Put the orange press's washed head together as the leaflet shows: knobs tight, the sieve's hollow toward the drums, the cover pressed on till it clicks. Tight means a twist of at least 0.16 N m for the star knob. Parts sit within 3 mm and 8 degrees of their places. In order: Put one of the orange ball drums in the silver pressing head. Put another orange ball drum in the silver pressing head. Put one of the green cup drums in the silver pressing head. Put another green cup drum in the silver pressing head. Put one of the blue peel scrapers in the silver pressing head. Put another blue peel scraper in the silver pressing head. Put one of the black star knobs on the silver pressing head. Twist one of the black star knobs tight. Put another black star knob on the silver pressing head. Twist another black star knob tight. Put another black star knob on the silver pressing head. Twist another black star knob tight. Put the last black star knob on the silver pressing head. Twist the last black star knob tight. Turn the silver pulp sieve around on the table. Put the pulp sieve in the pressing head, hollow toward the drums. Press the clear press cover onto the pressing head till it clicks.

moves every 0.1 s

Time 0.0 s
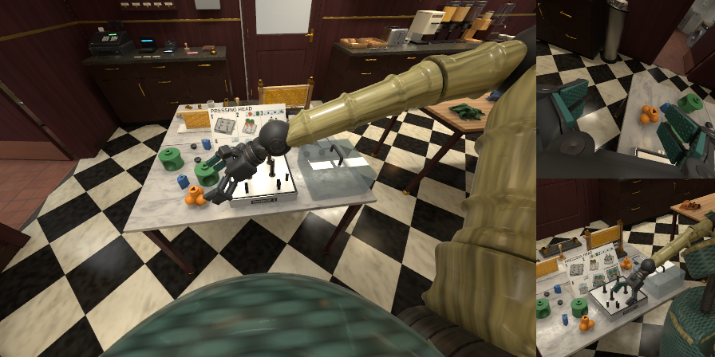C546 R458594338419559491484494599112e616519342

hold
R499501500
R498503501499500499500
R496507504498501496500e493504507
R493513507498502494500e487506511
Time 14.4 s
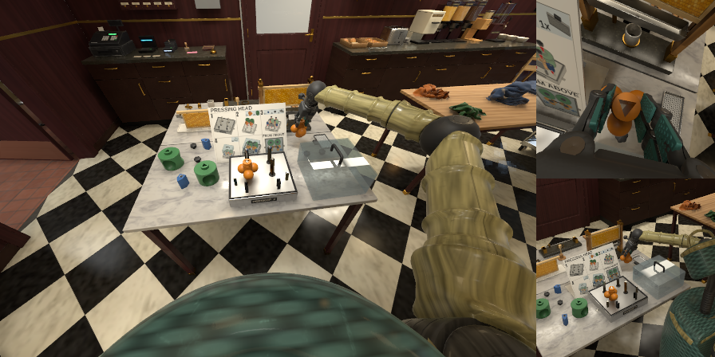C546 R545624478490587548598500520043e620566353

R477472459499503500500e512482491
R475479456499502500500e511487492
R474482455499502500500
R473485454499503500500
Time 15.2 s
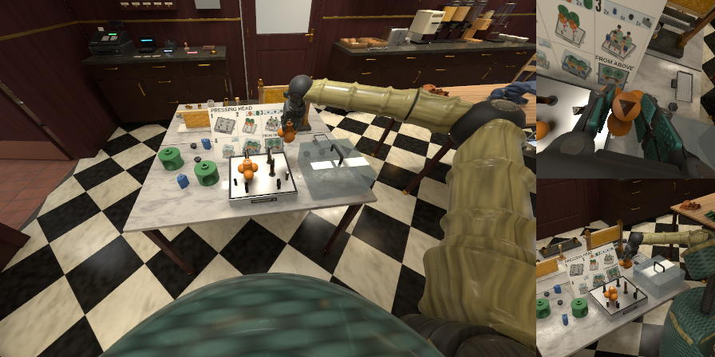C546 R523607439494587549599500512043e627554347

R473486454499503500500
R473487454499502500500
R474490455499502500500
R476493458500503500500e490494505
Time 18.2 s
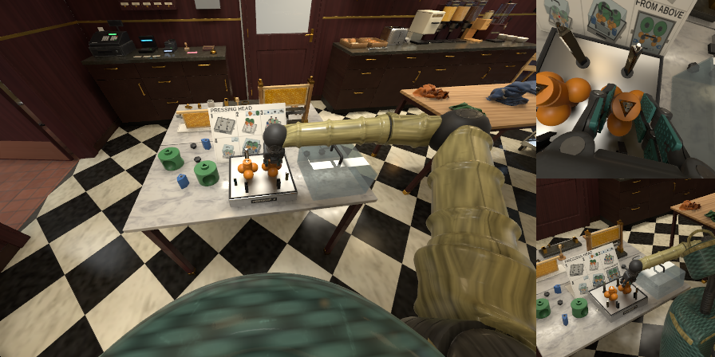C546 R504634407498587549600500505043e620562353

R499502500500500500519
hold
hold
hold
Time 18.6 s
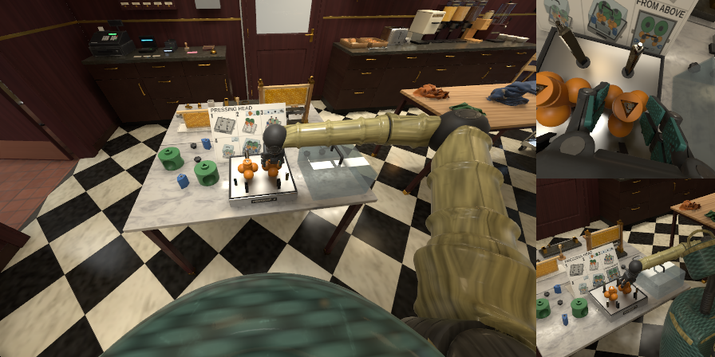C546 R504634407498587549600500505062e620563353

R501493498
R501481496
R500469496
R499459498e503482496
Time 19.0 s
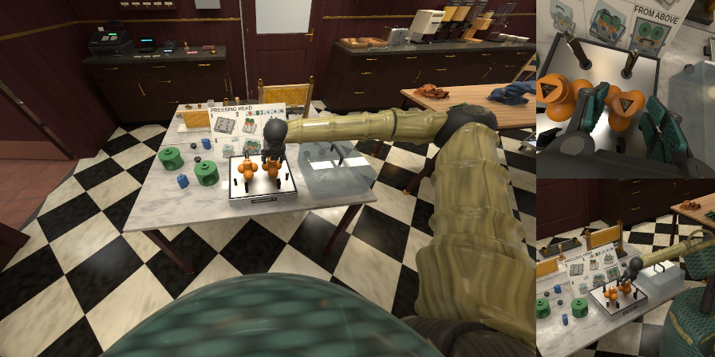C546 R505627406497587549600500505062e621558351

R499455501e502481496
R500457503e501480496
R499464503e500483497
R499473502
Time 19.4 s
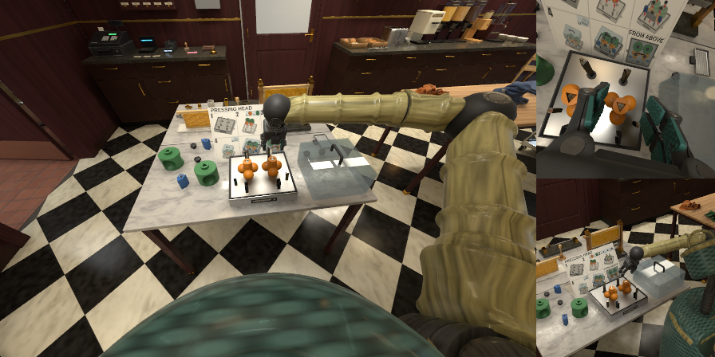C546 R505608407497587549600500505062e622550350

R499484501
hold
R500499500
hold
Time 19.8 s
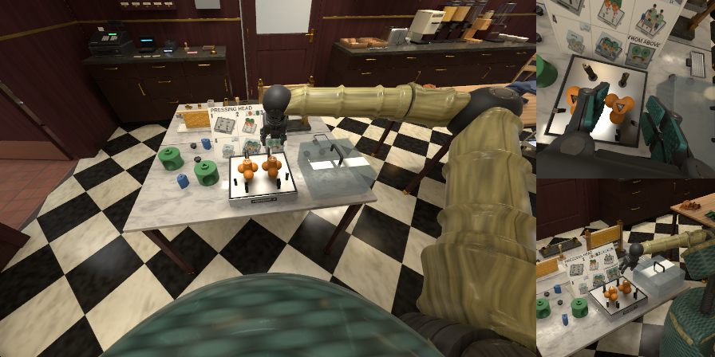C546 R505604407497587549600500505062e621548349

hold
B500500504
B500500516
B500500531
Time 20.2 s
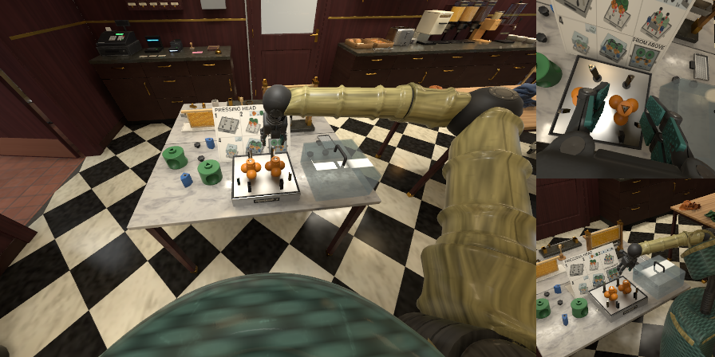C546 R504604408497587549600500505062e623548348

R496500500 B500500546
B500500557
B500500564
R499500500 B500500567
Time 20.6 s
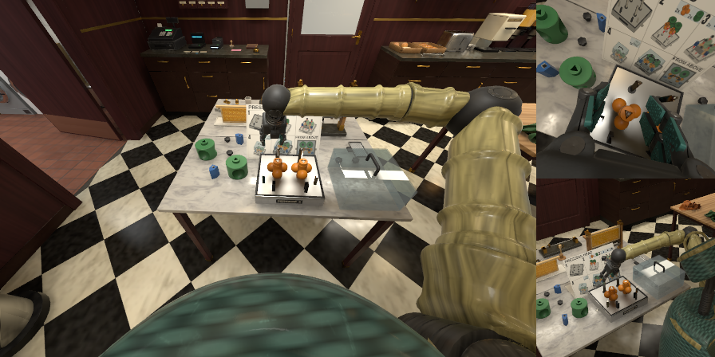C546 R504604407497587549600500505062e624548346

B500500566
B500500559
B500500548
B500500534
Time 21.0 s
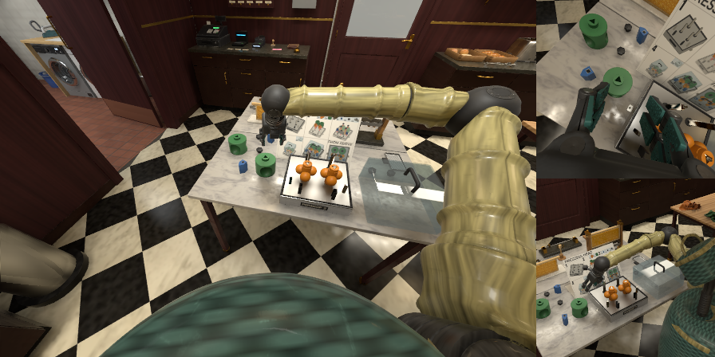C546 R504604407498587549600500505062e623548348

R502499499 B500500519
B504500505
R502499499 B515500500
B529500499
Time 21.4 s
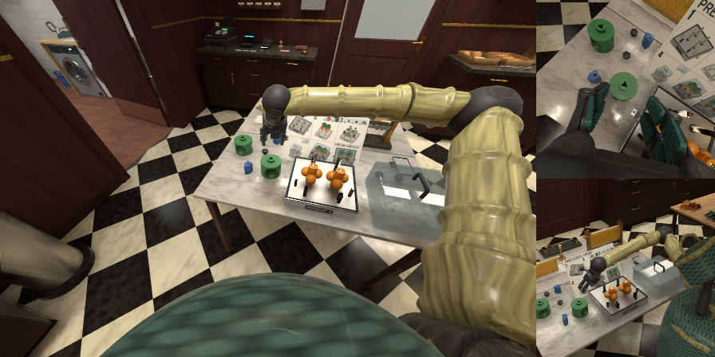C546 R504603408497587549600500505062e621548349

R499503504 B541500499
B549500499
R500500500 B552500499
B550500499
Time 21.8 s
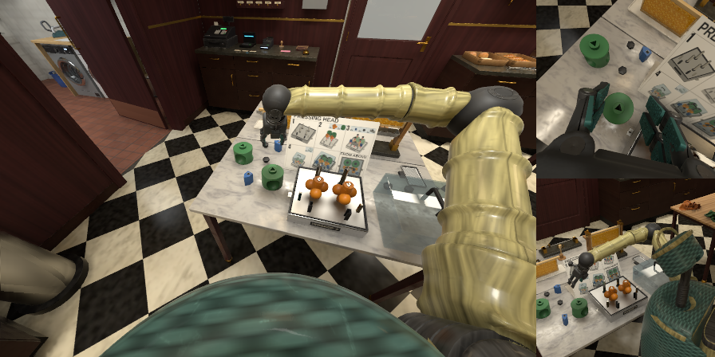C546 R505604407497587549600500505062e622548347

B545500500
B535500500
B521500500
hold
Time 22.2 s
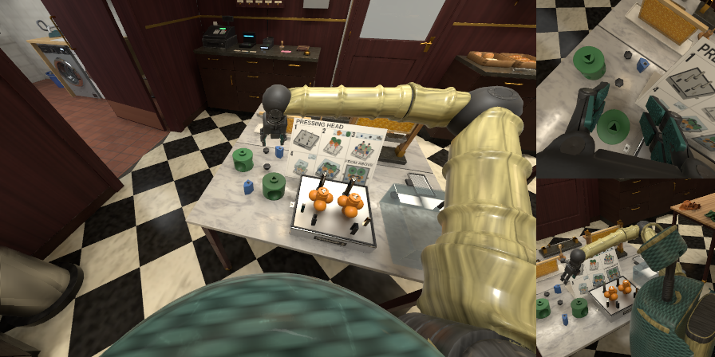C546 R504605407497587548600500505062e621548348

hold
hold
hold
hold
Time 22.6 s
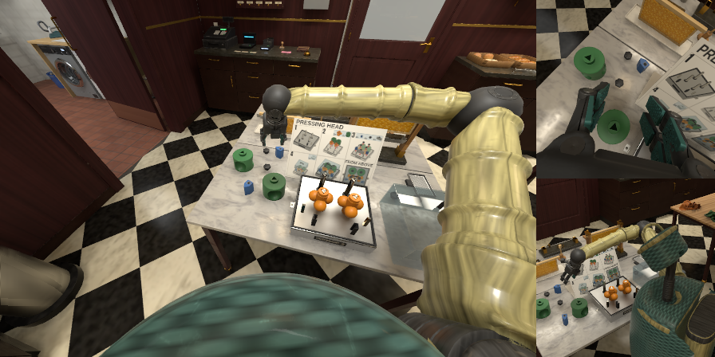C546 R505604407497587549600500505062e621548349

hold
hold
hold
hold
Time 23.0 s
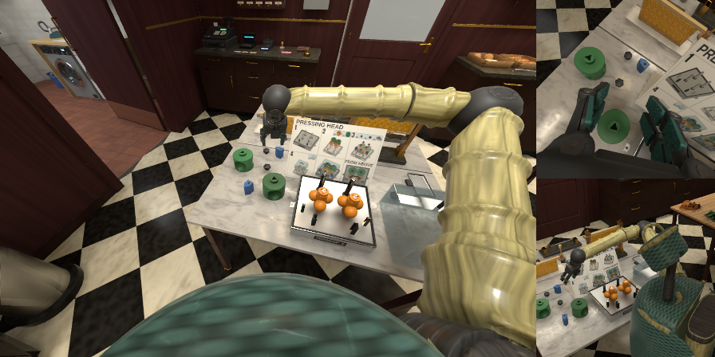C546 R505604407497587549600500505062e621548349

hold
R501509494499495499523
R502519489497489499500
R504530484496484499500
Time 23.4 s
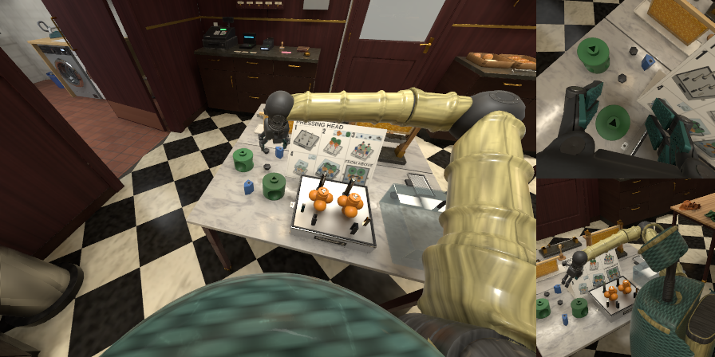C546 R505610404493589546599499517085e624550348

R506536481495480498500
R506540478495477498500
R505540478496477499500e520524489
R505536480497479500500e519523489
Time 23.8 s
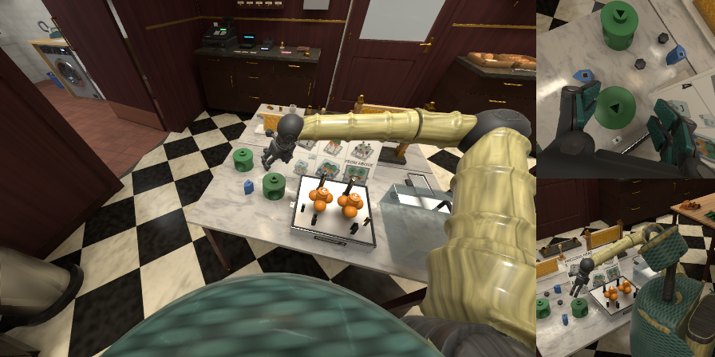C546 R508627395482592536587498549085e632559344

R505531483498482501500e517518489
R503523487499487501500e511512492
R502516491499491500500e507509495
R501508496499495500500
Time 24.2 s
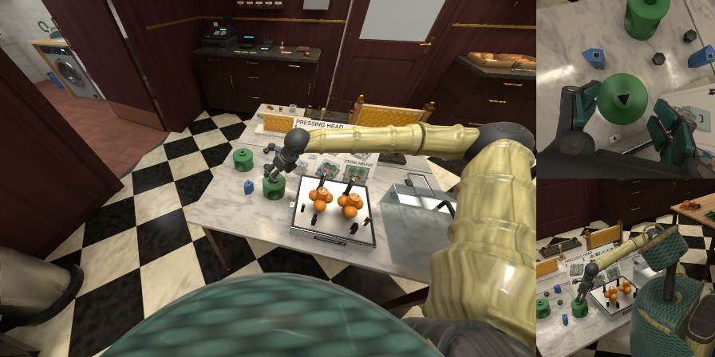C546 R509637390475592530577500564085e637565341

R500502499
hold
hold
R493508506500500500477
R487516512
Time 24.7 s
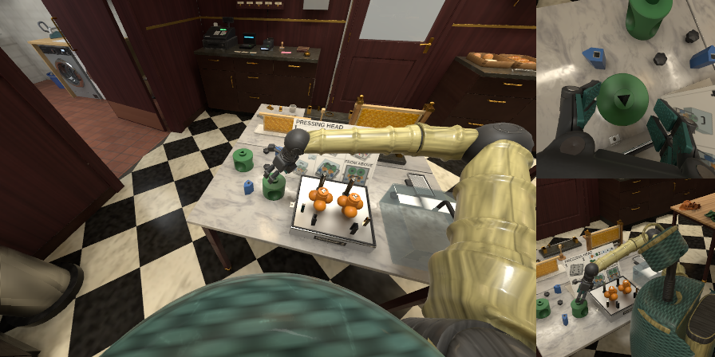C546 R508638391475592530577500564083e636566342

R489518511
R494515506
R498508501
hold
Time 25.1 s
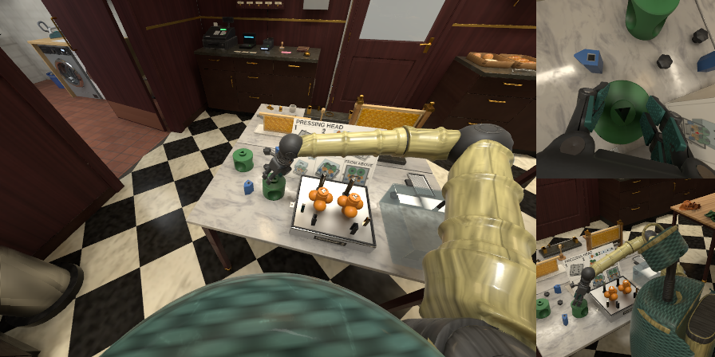C546 R505645394475592530577500564062e632568345

hold
hold
R500499499500500500460
R500500500500500500460
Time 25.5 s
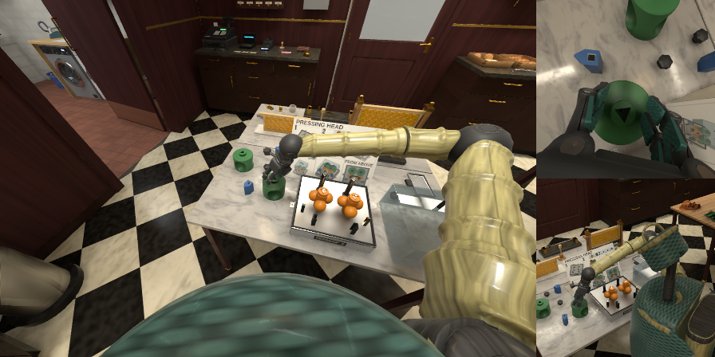C546 R505645394475592530577500564061e632568345

R499500500500500500460
R499500500500500500460
R500500500500500500490
R500500500500500500490
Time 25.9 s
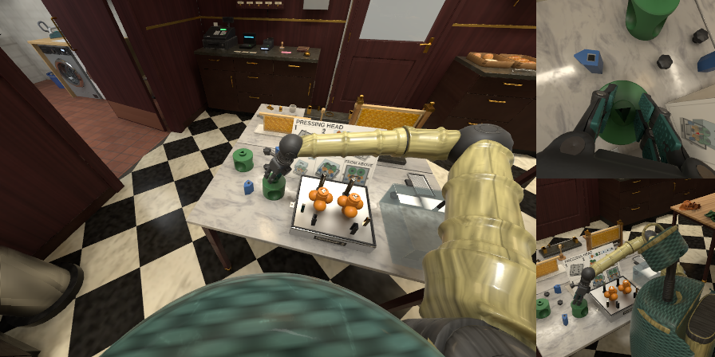C546 R505645394475592530577501564039e632568345

R499497500500500500490
R499485500500502500500
R500469499499504499500e501488499
R500454499498507499500
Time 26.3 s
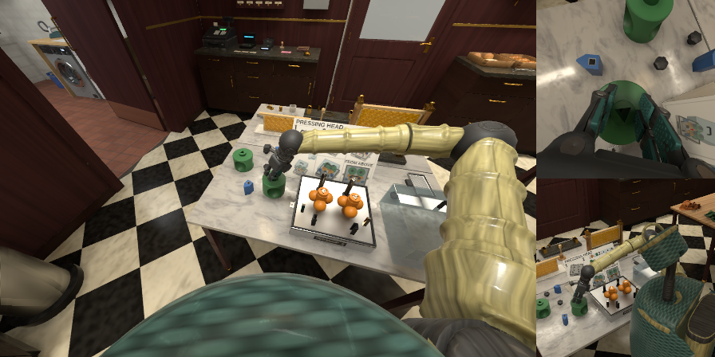C546 R505639394476592530579501562039e632566344

R501444499498510499500
R505441498498512499500
R511443497497513499500e503473493
R522447495497516499500
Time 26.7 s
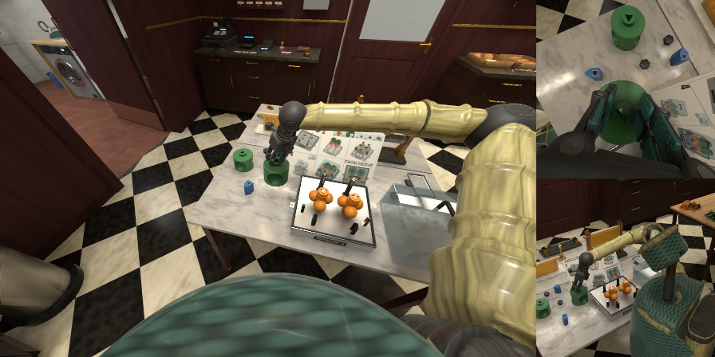C546 R508615393482594530588502547039e633554343

R532453494497520499500
R542462492497522499500
R549473490497522498500e527491473
R555483490498522498500e531498469
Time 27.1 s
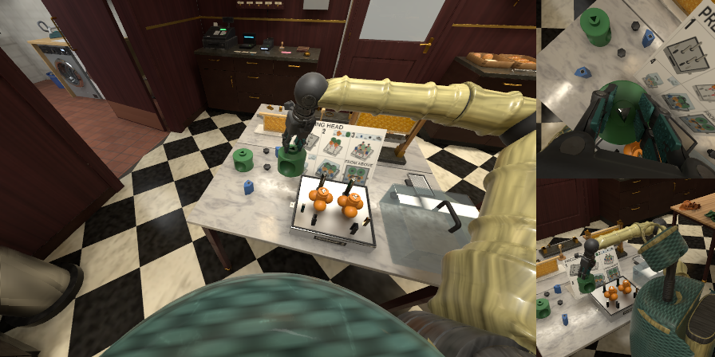C546 R525598390492595530598502518039e642546333

R557491489499522498500e530502468
R557494488500522498500e531505466
R557495488500522498500
R557495489500522498500
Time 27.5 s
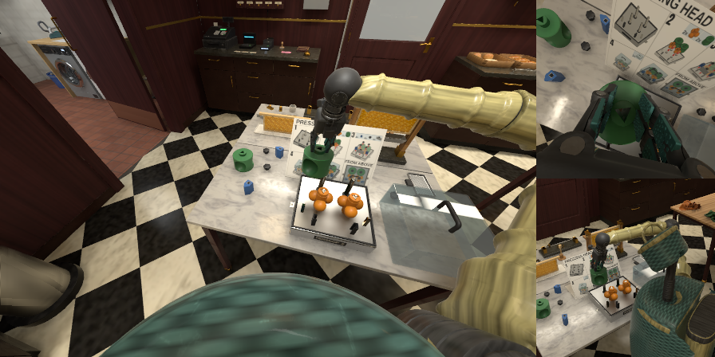C546 R550595385504595530599500485039e656548317

R557496489501522498500
R556497489502521498500
R554499488502520499500
R550502489503519499500e520516466
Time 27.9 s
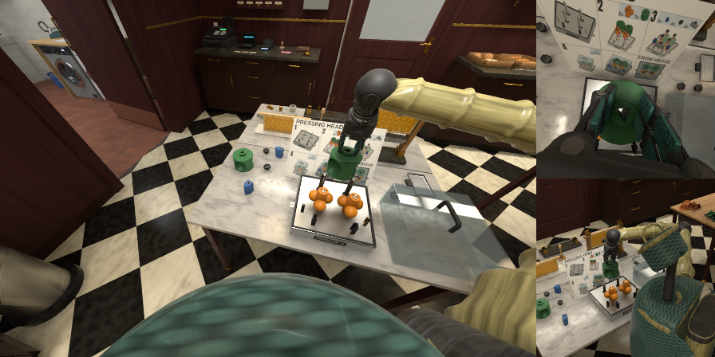C546 R574594380515594530590500455039e667552301

R543506491503516498500e516517472
R530510494502511498500
R517510496501507499500
R507506497
